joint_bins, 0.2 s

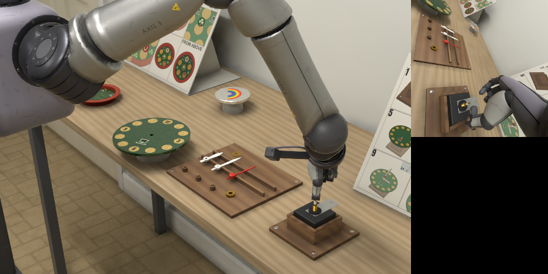R joints 136 36 -27 99 62 -39 -135, 429 -360 94, 0 3 -100, 79 61 1, 18, tips 14 18 91, 14 60 91, 5 37 61, -8 34 54. Torso joints 827. Base. Camera -325 -1058 747, 52 72 -47, 80 -60 -4

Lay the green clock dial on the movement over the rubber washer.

136 124 124 132 126 128 130 57 128 128 128 128 128 128 128 128 128 128 128 128 128 128 128 128
